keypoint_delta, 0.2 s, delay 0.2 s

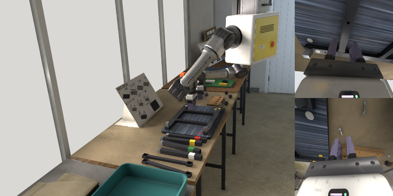R 345 690 1970, 0 100 -1, 7 1 100, 16. L 257 689 1784, 1 100 4, -43 4 -90, 36. Base. Camera 754, -2 32 95, 100 8 0

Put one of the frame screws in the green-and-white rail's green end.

R486508490503500502499500502 L500500500501500501501500501 B500500500
